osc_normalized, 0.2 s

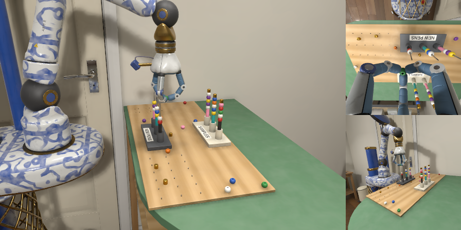R 435 -90 173, 1 -1 -100, 50 87 -1, 10, tips 0 -14 132, 11 6 132, -11 6 132. Base. Camera 275 -876 446, 21 90 -37, 97 -22 1

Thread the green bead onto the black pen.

[-0.068, 0.082, 0.025, 0.000, 0.000, 0.000, 1.00, 0.000, 0.000, 0.000, 0.000, 0.000, 0.000, 0.000, 0.000, 0.000, 0.000, 0.000, 0.000]
